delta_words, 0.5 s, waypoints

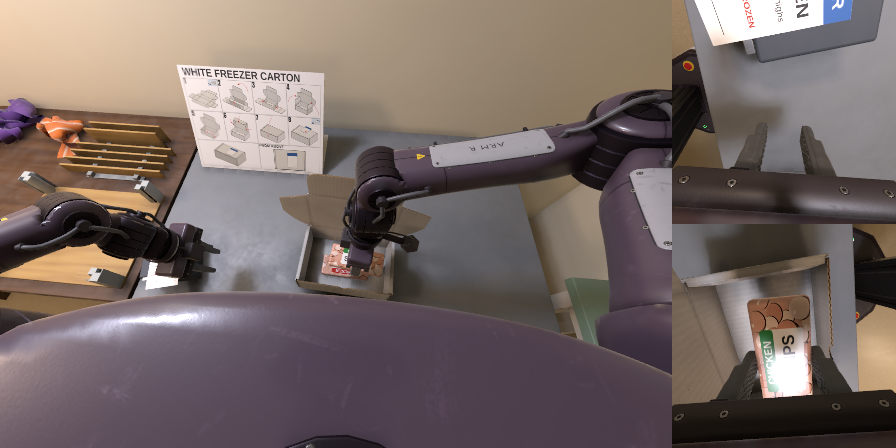R 53 580 201, -4 100 -4, -22 -5 -97, 57. L -306 599 204, 25 96 11, 9 -14 99, 36. Base. Camera 700, 0 89 45, 100 0 0

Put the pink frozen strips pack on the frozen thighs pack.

R left 24 down 70 away 9 tipaway 3 ccw 4 tipright 2 close 10 L right 1 up 1 B500500500
